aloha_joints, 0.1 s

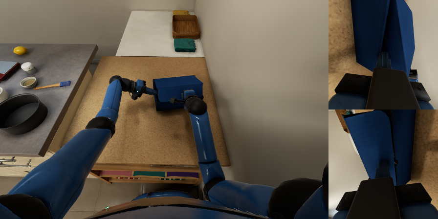R joints -9 7 112 -3 -64 93, 630 -141 142, 82 8 -57, -57 -5 -82, 0. L joints 1 46 39 61 -84 -3, 693 27 103, 8 -87 -48, 3 -48 87, 0. Torso joints 636. Base. Head -3 54. Camera 98 -4 753, 58 -3 -81, -5 -100 0
[0.009, 0.798, 0.685, 1.070, -1.458, -0.053, 0.00, -0.154, 0.120, 1.963, -0.057, -1.124, 1.630, 0.00, 0.636, 0.000, 0.000, 0.000, -0.049, 0.950]

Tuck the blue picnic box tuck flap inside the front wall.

[0.006, 0.816, 0.628, 1.057, -1.440, -0.075, 0.00, -0.153, 0.133, 1.939, -0.054, -1.113, 1.629, 0.00, 0.636, 0.000, 0.000, 0.000, -0.049, 0.950]
